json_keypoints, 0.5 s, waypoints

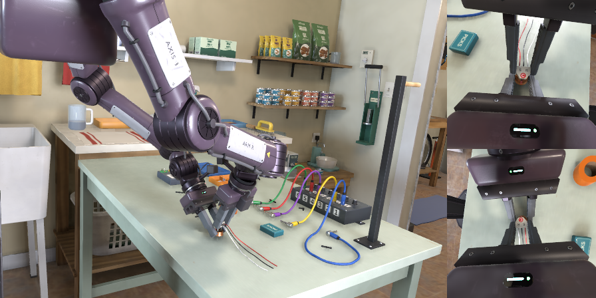R 458 25 48, -11 37 -92, 95 30 0, 25. L 455 39 18, 21 -69 -69, -95 -30 1, 28. Base. Camera -64 -783 448, 52 83 -20, 85 -51 8
{"right": {"points": [471.8, -19.6, 158.1, 436.8, 18.2, 47.5, 479.3, 31.6, 47.6]}, "left": {"points": [429.4, 121.8, 100.6, 432.0, 31.7, 17.9, 477.4, 46.1, 17.4]}, "base": [0.0, 0.0, 0.000]}

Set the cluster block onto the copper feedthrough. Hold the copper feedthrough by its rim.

{"right": {"points": [476.3, -31.5, 150.3, 449.1, 22.1, 46.0, 468.1, 28.2, 46.0]}, "left": {"points": [429.6, 121.7, 100.9, 445.3, 35.7, 18.0, 464.3, 41.8, 17.8]}}
